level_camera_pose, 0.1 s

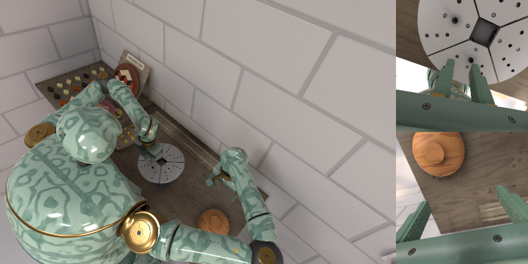R 181 800 411, 0 100 0, -72 0 69, 99. L -127 828 552, 0 100 0, 83 1 -56, 24. Base. Camera 992, 8 75 66, 99 -10 0
R545700353500600500428500569099 L468707388500600500583501444024 B500500500

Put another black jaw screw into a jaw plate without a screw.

L460705396499600500595501469024
